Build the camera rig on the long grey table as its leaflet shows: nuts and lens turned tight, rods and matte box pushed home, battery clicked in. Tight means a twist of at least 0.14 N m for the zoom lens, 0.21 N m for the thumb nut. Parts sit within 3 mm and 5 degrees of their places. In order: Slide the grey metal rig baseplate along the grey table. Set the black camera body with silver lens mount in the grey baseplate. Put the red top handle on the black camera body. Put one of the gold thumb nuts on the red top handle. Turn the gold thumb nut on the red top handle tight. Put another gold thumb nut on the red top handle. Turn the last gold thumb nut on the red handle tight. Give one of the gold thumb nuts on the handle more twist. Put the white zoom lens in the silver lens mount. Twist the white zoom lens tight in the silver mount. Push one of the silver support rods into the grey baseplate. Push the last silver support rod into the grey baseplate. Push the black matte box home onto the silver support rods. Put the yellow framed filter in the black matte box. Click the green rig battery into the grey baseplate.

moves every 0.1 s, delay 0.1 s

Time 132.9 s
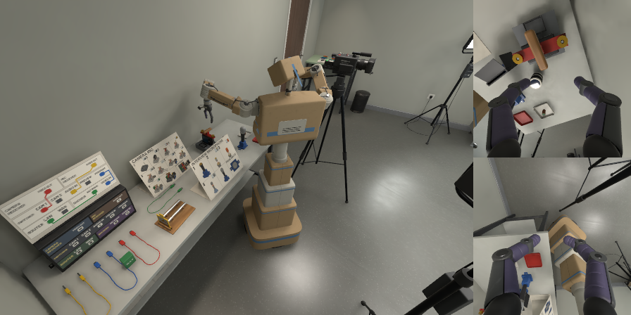C538 R627727724500600500577499436038t500472646i500527646e660640682 L452729671499600501441499581073t500545646i500455647e459646618

L548458504499490499500e520464508
L545461504499491499500e523465509
L535470502499493499500e519474508
L524480501499495499500
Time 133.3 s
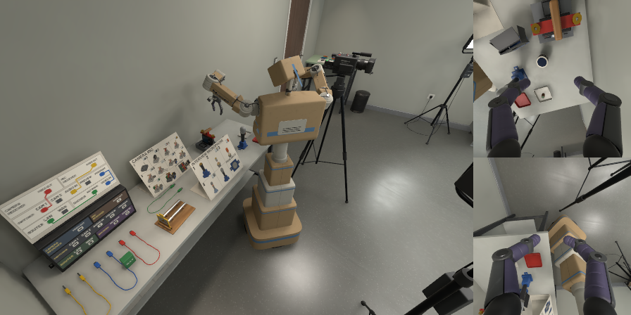C538 R627727725500600500577500436038t500472646i500527646e660640682 L470713673499600501431499573074t500545646i500455647e467633619

L513489500
hold
L502498499
hold
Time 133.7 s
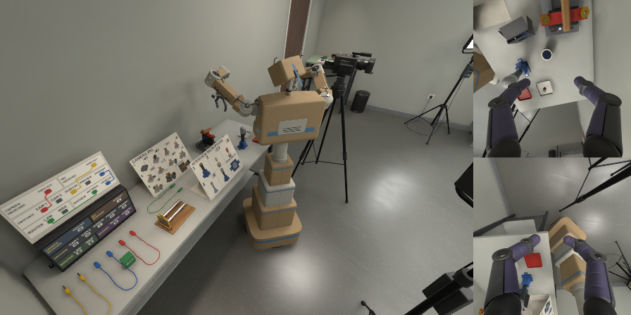C538 R627727725500600500577500436038t500472646i500527646e660640682 L474710673500600500429500570074t500545646i500455647e468631620

hold
B500500503
B500501509
B500502517
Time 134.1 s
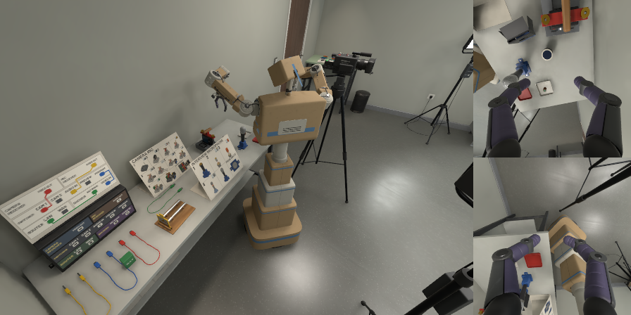C538 R626727725500600500578500437038t500472646i500527646e659640683 L474710672500600500428500570074t500545646i500455647e468631619

B500502524
B500502531
B500503538
B500504544
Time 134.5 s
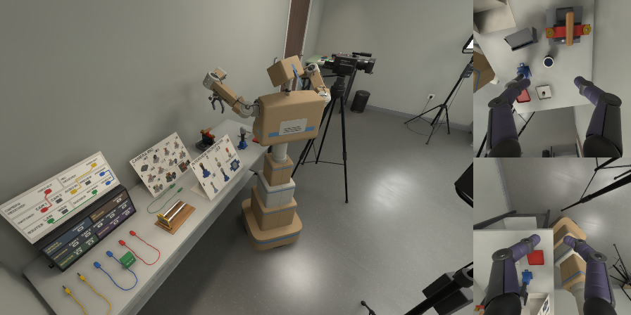C538 R614727727500600500583500444038t500472646i500527646e650640688 L467710662500600500423500563074t500545646i500455647e465631608

B500504550
B500505557
B500505562
B500506567
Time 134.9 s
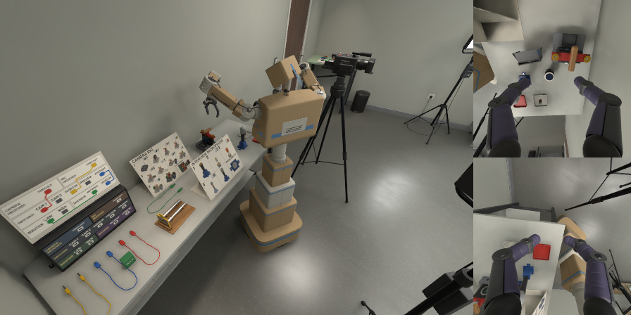C538 R591727729500600500591500458038t500472646i500527646e633640696 L456710641500600500414500550074t500545646i500455647e463631587

B499506571
B499506577
B500506579
B500507582
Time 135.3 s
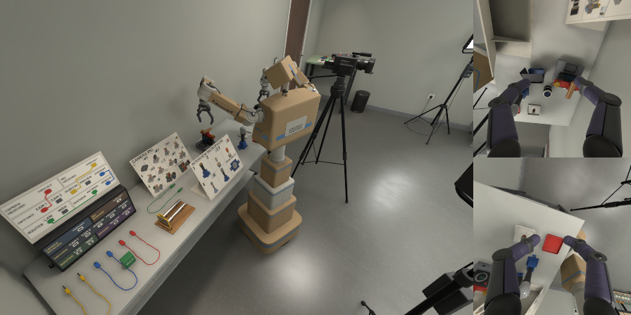C538 R560727724500600500598499478038t500472646i500527646e608640702 L447710610500600500405500531074t500545646i500455647e465631559

B500508585
B499508588
B499507588
B499507591
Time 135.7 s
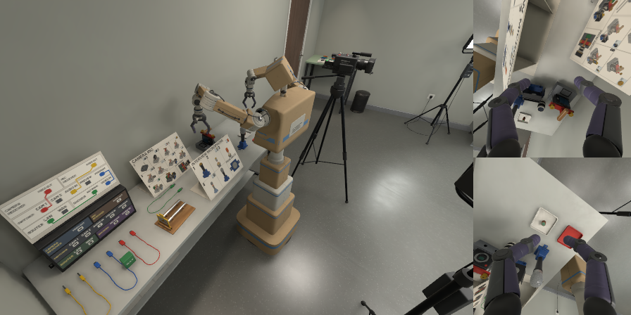C538 R526727712501600500600499503038t500472646i500527646e579640701 L445710573500600500400500506074t500545646i500455647e475631528

B500507589
B500508589
B500507587
B499507588
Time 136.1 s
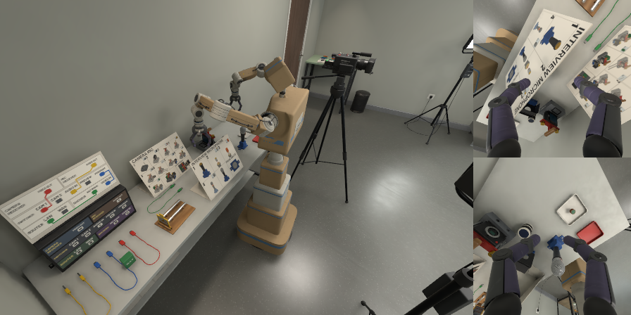C538 R496727691501600500596499528038t500472646i500527646e549640694 L453710536500600500402500481074t500545646i500455647e493631500

B499507584
B500507581
B500507578
B499506575
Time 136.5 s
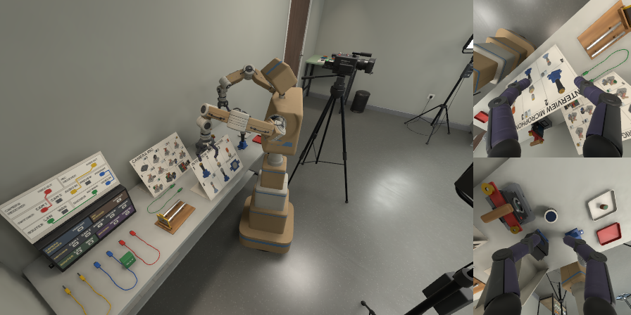C538 R474727665500600500587499550038t500472646i500527646e525640681 L468710504500600500409500459074t500545646i500455647e515631479

B499506571
B500505566
B500505560
B500505555
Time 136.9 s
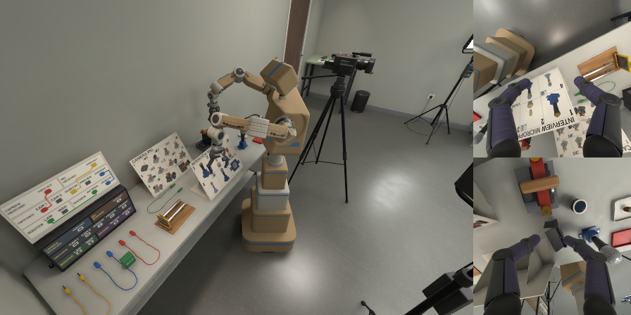C538 R461727640500600500576499566038t500472646i500527646e508640666 L486710481500600500419500442074t500545646i500455647e537631466

B500504549
B500503541
B500503535
B500503529
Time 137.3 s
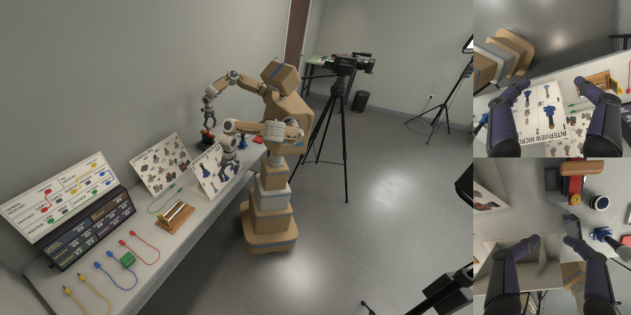C538 R455727623500600500567499574038t500472646i500527646e498640654 L499710469500600500427500432074t500545646i500455647e552631460

B500502522
B500501515
B500500507
hold
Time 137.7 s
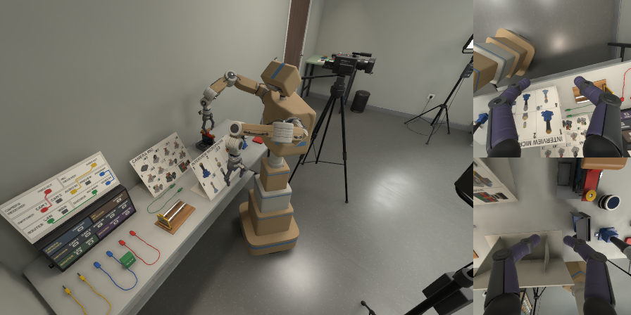C538 R453727617500600500563499578038t500472646i500527646e495640650 L505710464500600500430500429074t500545646i500455647e558631458

hold
hold
hold
R502503508500494500500t500501500i500499500
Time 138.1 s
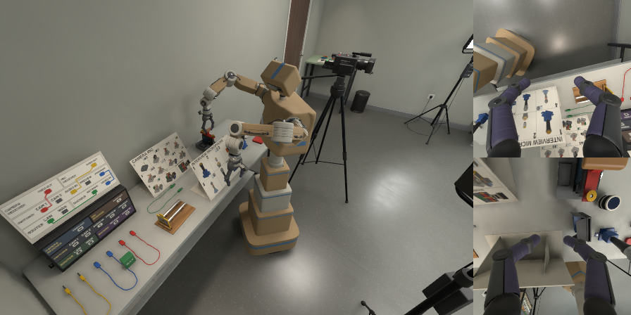C538 R453727617500600500563500577038t500472646i500527646e495640650 L505710464500600500430500429074t500545646i500455647e558631458

R503510517500487500500t500503500i500494499
R504519530500477500500t500499500i500499500e496515526
R505526540499469500500t500505499i500491498e496521535
R506531548499462500500t500500501i500502501e498524539
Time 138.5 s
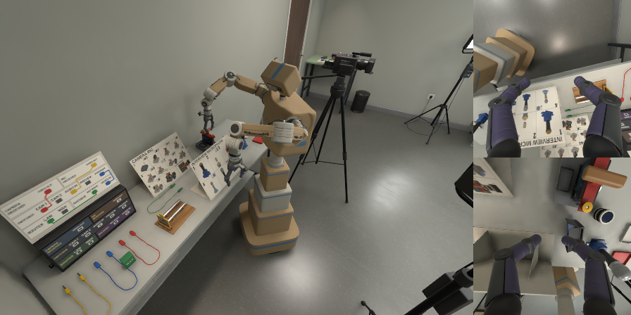C538 R454735627500600500538500593033t500474645i500523646e494644660 L505710464500600500430500429074t500545646i500455647e558631458

R506533548500459500500e501525537
R505534543500459501500t500498501i500505501e501529531
R505536537500461501500
R504535525500469500500
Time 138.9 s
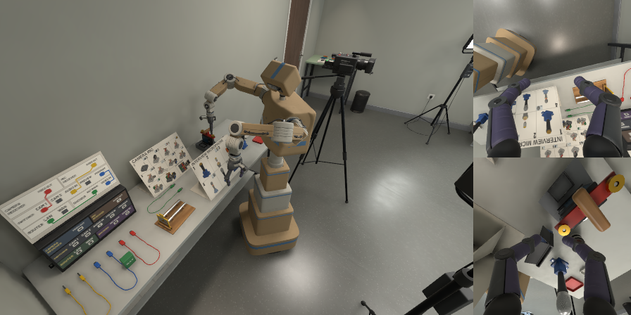C538 R455749645500600500482500598035t500474646i500525647e495654674 L505710465500600500430500429074t500545646i500455647e558631458

R503531515500478500500
R501520506
R501510502500497501500
R502504500
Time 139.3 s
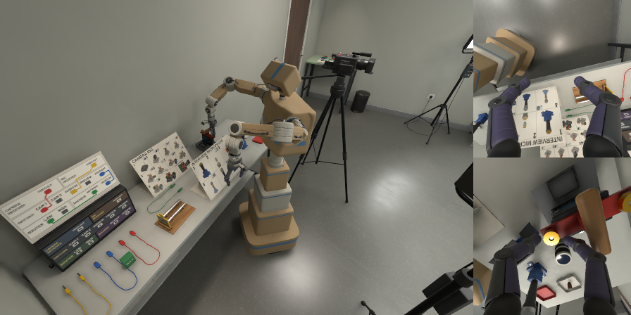C538 R456759649500600500463500593035t500474646i500526647e495659675 L504710465500600500430500429074t500545646i500455647e558631458

hold
hold
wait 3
R501498499
hold
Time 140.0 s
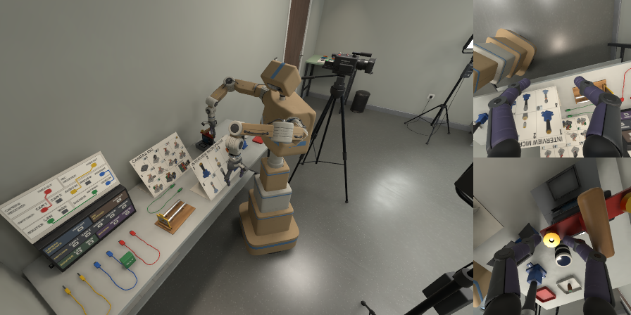C538 R456759649500600500463500593035t500474646i500526647e495660675 L505710465500600500430500429074t500545646i500455647e558631458

R501498499
hold
R501499500
R501499500500498500500t500501500i500499500
R501499500500490500500t500507498i500491498
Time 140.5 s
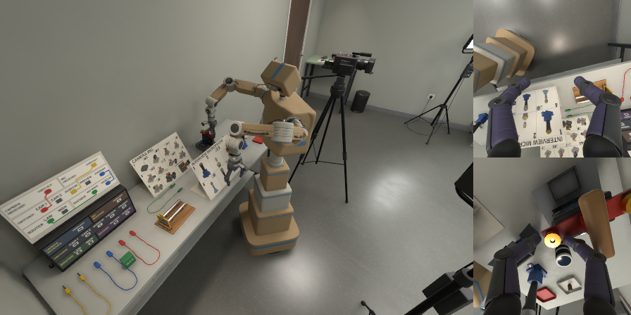C538 R456759648500600500463500593035t500474646i500526647e495660675 L505710465500600500430500429074t500545646i500455647e558631458

R501499501500482500500t500501500i500499500
R502499500500477500500t500508498i500489497
R502498500500478500500t500498501i500502501
R502498500500486500500
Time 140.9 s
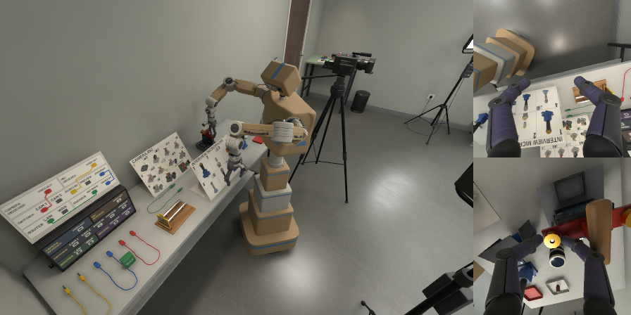C538 R456760648500600500441500581025t500479645i500521646e494658674 L505710465500600500430500429074t500545646i500455647e558631458

R501499500i500503501
R501499501500499500500i500503500
R501499501t500505500i500496500
Ri500495500
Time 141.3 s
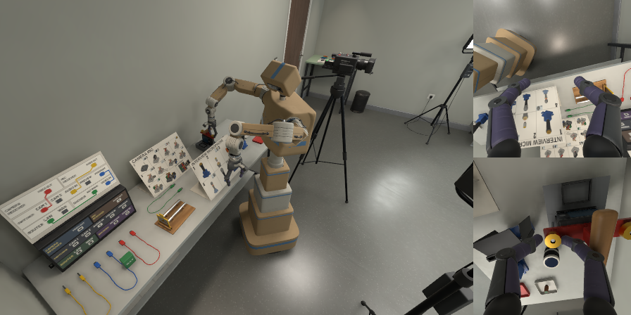C538 R456759648500600500434500575030t500476646i500523646e494658673 L505710465500600500430500429074t500545646i500455647e558631458

Rt500506500
Rt500501500i500499500
Rt500513495i500481493
Rt500525488i500464481
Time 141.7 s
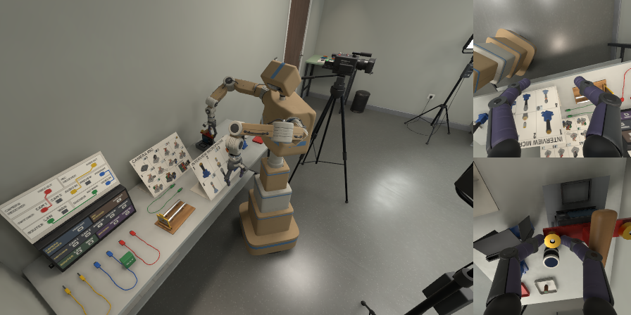C538 R456759648500600500434500575022t500481646i500520647e494658673 L505710465500600500430500429074t500545646i500455647e558631458

Rt500534480i500453468
Ri500455469
Rt500533481i500454470
hold
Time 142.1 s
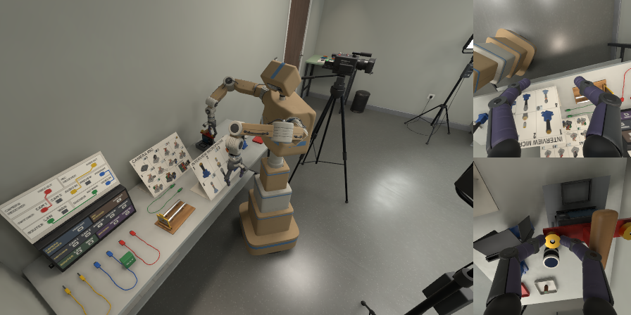C538 R456760648500600500434500575019t500483645i500518646e494658673 L505710465500600500430500429074t500545646i500455647e558631458

hold
R501498501500525500500
R501498500500550501500
R501498501500563501500e501517507
R502498501500562500500
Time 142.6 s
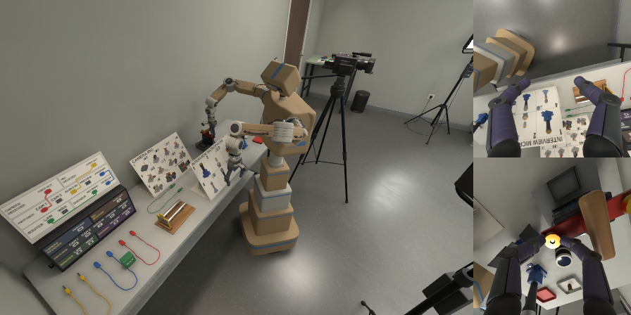C538 R456760648500600500483500599019t500483645i500518646e495662675 L504710465500600500430500429074t500545646i500455647e558631458

R502498501499564500500
R502498500500564500500
R502498500500563500500e499508498
R502498500500561500500
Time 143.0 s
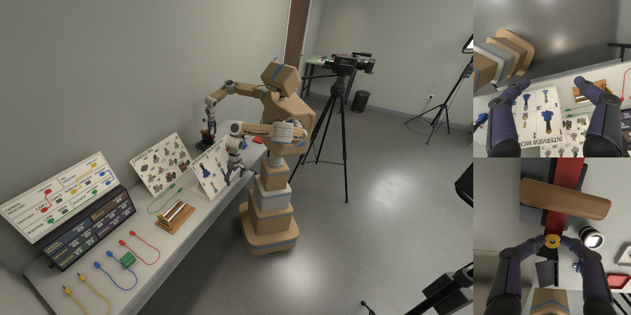C538 R455760648500600500567500574019t500483645i500518646e495667677 L504710465500600500430500429074t500545646i500455647e558631458

R502498500500547500500
R502498500500535500500
R502498500500526500500e498502497
R502498499500525500500
